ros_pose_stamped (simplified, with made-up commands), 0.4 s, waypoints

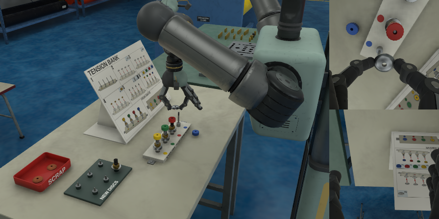R 528 -400 304, 0 0 -100, 0 100 0, 126, tips 0 -75 145, 23 74 147, 0 74 147, -23 74 147. L 411 -94 112, -3 0 -100, 96 28 -3, 25, tips 0 23 145, 23 -91 139, 0 -20 146, -23 -87 141. Base. Camera 89 1028 701, 27 -84 -46, -95 -30 -1
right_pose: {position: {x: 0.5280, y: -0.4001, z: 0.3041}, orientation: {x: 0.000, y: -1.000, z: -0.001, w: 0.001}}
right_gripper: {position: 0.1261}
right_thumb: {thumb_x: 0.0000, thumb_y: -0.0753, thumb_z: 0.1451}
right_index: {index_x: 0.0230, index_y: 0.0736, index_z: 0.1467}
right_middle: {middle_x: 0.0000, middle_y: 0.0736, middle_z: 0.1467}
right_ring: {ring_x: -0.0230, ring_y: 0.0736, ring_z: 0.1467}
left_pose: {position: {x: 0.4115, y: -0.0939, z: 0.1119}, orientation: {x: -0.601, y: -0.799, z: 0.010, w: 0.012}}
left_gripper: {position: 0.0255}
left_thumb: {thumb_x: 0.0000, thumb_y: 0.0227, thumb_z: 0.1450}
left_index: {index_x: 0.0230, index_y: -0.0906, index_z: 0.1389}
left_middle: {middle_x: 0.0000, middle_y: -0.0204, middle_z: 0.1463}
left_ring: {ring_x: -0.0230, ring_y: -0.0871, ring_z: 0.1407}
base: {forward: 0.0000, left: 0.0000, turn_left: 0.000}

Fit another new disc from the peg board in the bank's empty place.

right_pose: {position: {x: 0.5280, y: -0.4002, z: 0.3038}, orientation: {x: 0.000, y: -1.000, z: 0.000, w: 0.001}}
left_pose: {position: {x: 0.4046, y: -0.1147, z: 0.0922}, orientation: {x: -0.600, y: -0.799, z: 0.012, w: 0.011}}
left_gripper: {position: 0.0105}
left_thumb: {thumb_x: 0.0000, thumb_y: 0.0173, thumb_z: 0.1433}
left_index: {index_x: 0.0230, index_y: -0.0936, index_z: 0.1368}
left_middle: {middle_x: 0.0000, middle_y: -0.0137, middle_z: 0.1440}
left_ring: {ring_x: -0.0230, ring_y: -0.0870, ring_z: 0.1408}
base: {forward: 0.0001, left: -0.0001, turn_left: 0.000}
